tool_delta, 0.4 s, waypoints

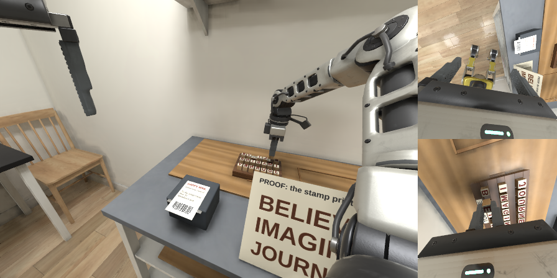R 254 305 520, -1 100 0, -38 0 -92, 17. L -191 39 141, 0 100 0, 78 0 62, 110. Base. Camera 396, 0 43 90, 100 0 0

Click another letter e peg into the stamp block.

R500500521500500500492 L500500500 B500500500
